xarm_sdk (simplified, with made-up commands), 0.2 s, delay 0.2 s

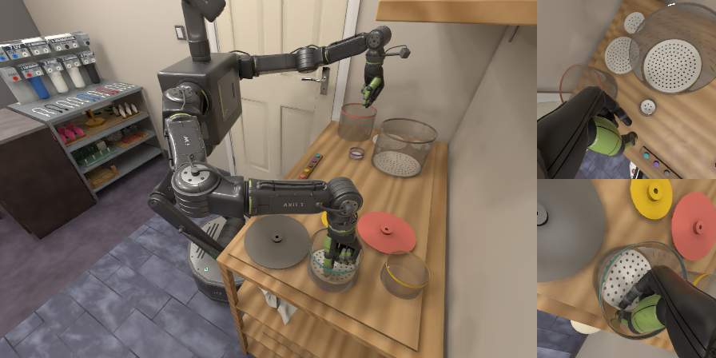R 496 -456 68, -14 -59 -80, 39 71 -59, 0, tips 16 36 124, 17 50 125, 6 45 63, -10 43 56, -22 42 51. L 598 172 259, -32 -40 -86, -53 -68 51, 3, tips 15 -34 124, 16 -60 126, 7 -43 74, -10 -40 66, -22 -39 59. Base. Camera 436 -818 635, -19 76 -62, 98 22 -3
right.set_servo_cartesian([496.0, -456.2, 67.5, -143.4, 7.7, 156.8])
right.set_gripper_position(0)
right.move_thumb(15.7, 35.8, 124.4)
right.move_index(17.1, 50.2, 124.6)
right.move_middle(6.5, 44.9, 63.1)
right.move_ring(-10.4, 43.1, 55.6)
right.move_little(-22.0, 41.8, 50.9)
left.set_servo_cartesian([598.0, 172.2, 258.9, 149.2, 0.0, -38.1])
left.set_gripper_position(25)
left.move_thumb(14.8, -33.7, 124.1)
left.move_index(15.5, -60.2, 125.6)
left.move_middle(6.7, -42.9, 73.6)
left.move_ring(-9.9, -39.8, 65.8)
left.move_little(-21.6, -39.5, 59.0)
base.move(0.0, 0.0, 0.0)

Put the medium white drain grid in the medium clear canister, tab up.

right.set_servo_cartesian([496.6, -458.5, 67.0, -143.3, 7.7, 156.8])
right.move_thumb(18.3, 46.4, 121.0)
right.move_index(18.1, 44.3, 122.7)
right.move_ring(-10.6, 43.4, 55.4)
right.move_little(-21.6, 41.8, 50.9)
left.set_servo_cartesian([597.9, 171.9, 258.9, 149.2, -0.1, -38.1])
left.set_gripper_position(27)
left.move_thumb(14.7, -33.6, 124.1)
left.move_index(15.5, -60.1, 125.6)
left.move_middle(6.7, -43.0, 73.8)
left.move_little(-21.2, -39.3, 58.3)
